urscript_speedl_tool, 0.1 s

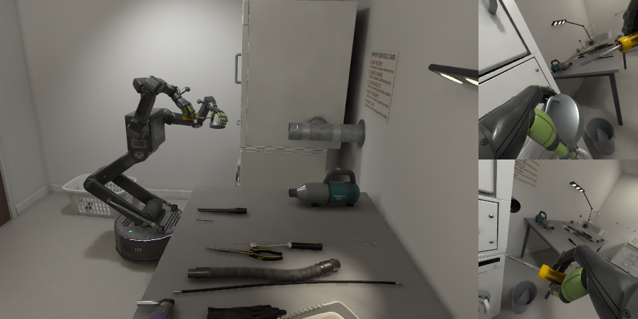R -290 467 2162, 40 91 -8, 47 -28 -84, 25, tips 15 26 124, 24 66 125, 6 66 125, -10 43 56, -22 41 51. L -143 551 2326, 4 89 -45, -65 36 67, 96, tips 15 14 122, 21 -109 121, 4 -109 125, -12 -106 122, -28 -106 100. Base. Camera 747, 1 33 95, 100 -2 0

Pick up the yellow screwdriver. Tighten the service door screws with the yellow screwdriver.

speedl(in_tool([0.119, -0.010, 0.033, -0.10, -0.05, 0.74]), a=5) # right
rq_move(228) # right
set_thumb([0.000, 0.000, 0.000]) # right
set_index([0.000, 0.000, 0.000]) # right
set_middle([0.000, 0.000, 0.000]) # right
set_ring([0.000, 0.000, 0.000]) # right
set_little([0.000, 0.000, 0.000]) # right
speedl(in_tool([-0.002, -0.029, 0.073, 0.01, 0.35, 0.24]), a=5) # left
rq_move(8) # left
set_thumb([0.000, 0.000, 0.000]) # left
set_index([0.000, 0.000, 0.000]) # left
set_middle([0.000, 0.000, 0.000]) # left
set_ring([0.000, 0.000, 0.000]) # left
set_little([0.000, 0.000, 0.000]) # left
set_base([0.000, 0.000, 0.00])
